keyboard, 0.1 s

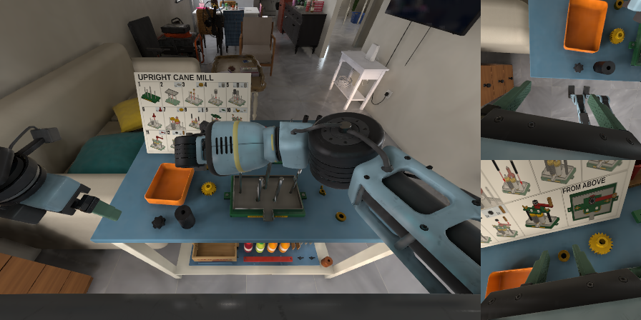R -120 450 415, -1 77 63, 100 1 0, 44. L -311 326 158, 2 99 16, 98 1 -18, 110. Base. Head 0 48. Camera 511, 0 74 67, 100 0 0

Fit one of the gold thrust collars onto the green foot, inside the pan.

R> d1 f9 w1
